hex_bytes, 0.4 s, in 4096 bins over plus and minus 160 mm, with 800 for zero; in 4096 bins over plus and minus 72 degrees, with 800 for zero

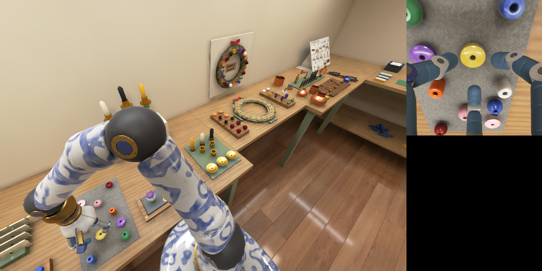R -380 625 169, -1 100 0, -99 -1 -12, 44, tips 0 -30 146, 26 15 146, -26 15 146. Base. Camera 682, 0 69 72, 100 0 0

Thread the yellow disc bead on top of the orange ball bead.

80380299B800800800B0A800800800800800800800800800800800800
